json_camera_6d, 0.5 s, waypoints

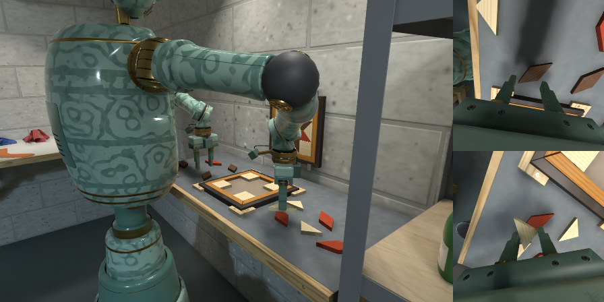R 157 143 797, 2 97 26, 17 -26 95, 37. L -90 55 1152, 2 97 26, 82 -16 55, 50. Base. Camera 1275, -2 -96 -26
{"right": {"position": [0.157, 0.143, 0.797], "rotation": [-0.984, -0.024, 0.174, 0.174, -0.261, 0.950], "gripper": 0.037}, "left": {"position": [-0.090, 0.055, 1.152], "rotation": [-0.572, -0.202, 0.795, 0.820, -0.162, 0.549], "gripper": 0.050}, "base": [0.000, 0.000, 0.000]}

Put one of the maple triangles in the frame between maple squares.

{"right": {"position": [0.127, 0.112, 0.924], "rotation": [-0.927, 0.119, -0.355, -0.374, -0.239, 0.896], "gripper": 0.034}, "left": {"position": [-0.200, 0.056, 1.176], "rotation": [-0.571, -0.202, 0.795, 0.821, -0.143, 0.553], "gripper": 0.050}, "base": [0.000, 0.000, 0.000]}
